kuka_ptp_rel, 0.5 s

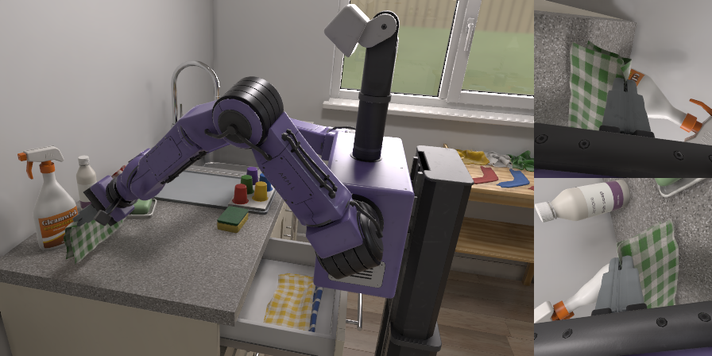R joints 95 24 89 92 17 88 141, 666 -39 1051, 80 -2 -60, -60 1 -80, 2. L joints 147 6 19 102 -106 -24 23, 668 151 1054, 80 -1 -60, 60 -1 80, 2. Torso joints 731. Base. Camera 93 903 1555, 18 -90 -41, -98 -21 4

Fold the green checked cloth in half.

R: PTP_REL {A1 -0.05, A2 -0.08, A3 0.02, A4 -0.16, A5 0.02, A6 -0.06, A7 -0.05}
R: GRIP(3.3)
L: PTP_REL {A1 -0.09, A2 -0.22, A3 -0.10, A4 -0.27, A5 0.26, A6 0.22, A7 -0.22}
L: GRIP(0.0)
